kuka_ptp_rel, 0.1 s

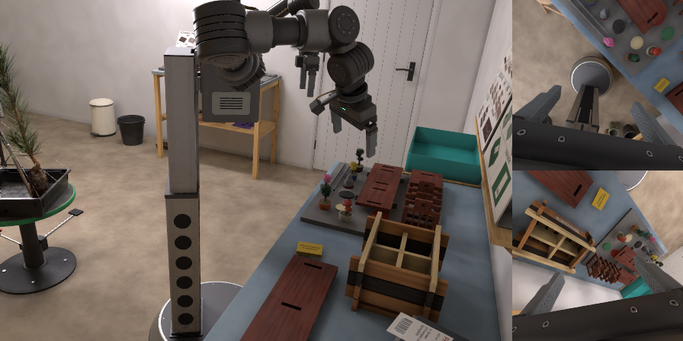R joints 40 115 -31 124 -64 33 99, 321 -506 402, 27 32 -91, -42 89 19, 110. L joints 126 0 -89 125 -68 29 -139, 317 -5 408, 0 0 -100, 0 -100 0, 110. Torso joints 886. Base. Camera -34 -1434 732, 12 91 -40, 99 -11 4

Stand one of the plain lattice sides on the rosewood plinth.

R: PTP_REL {A1 4.31, A2 -1.65, A3 -3.42, A4 -0.35, A5 0.32, A6 0.08, A7 -3.95}
L: PTP_REL {A1 0.05, A2 0.02, A3 0.04, A4 0.00, A5 0.00, A6 0.06, A7 0.00}
